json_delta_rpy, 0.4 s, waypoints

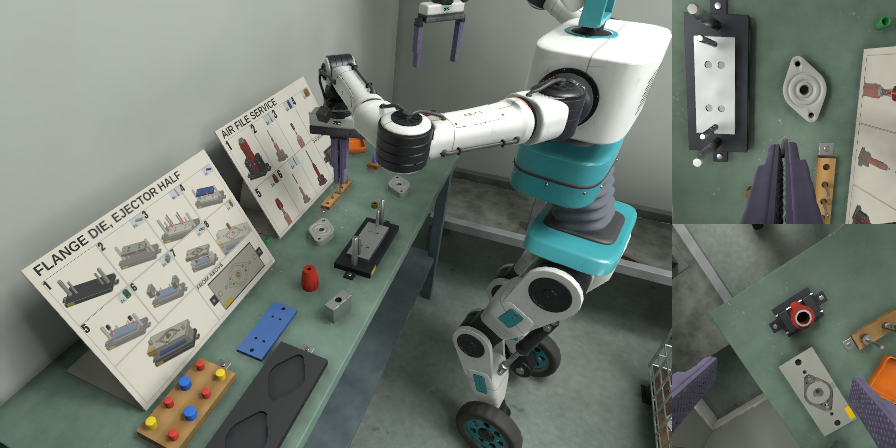R 520 -219 278, 0 0 -100, 47 88 0, 128. L 455 351 147, 0 -1 -100, 92 40 0, 4. Base. Camera -125 1102 706, 50 -63 -59, -79 -62 -1

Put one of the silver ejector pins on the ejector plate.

{"right": {"position": {"x": 0.1, "y": 0.0, "z": 0.1}}, "left": {"position": {"x": -28.3, "y": 15.7, "z": 7.6}, "rotation": {"roll": 0.3, "pitch": 0.0, "yaw": -25.8}, "grip": 0.00}}
